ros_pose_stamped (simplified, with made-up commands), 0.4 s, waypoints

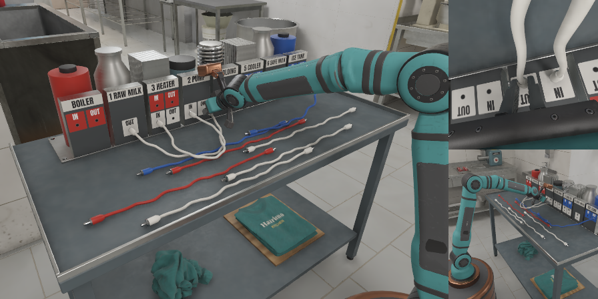R 824 431 59, 74 32 -60, -40 92 0, 16. Camera -298 642 568, 84 -21 -51, -23 -97 2
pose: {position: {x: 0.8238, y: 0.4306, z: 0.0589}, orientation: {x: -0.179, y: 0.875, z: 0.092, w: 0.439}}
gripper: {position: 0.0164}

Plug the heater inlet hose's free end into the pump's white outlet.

pose: {position: {x: 0.8415, y: 0.4362, z: 0.0594}, orientation: {x: -0.179, y: 0.868, z: 0.094, w: 0.453}}
gripper: {position: 0.0000}
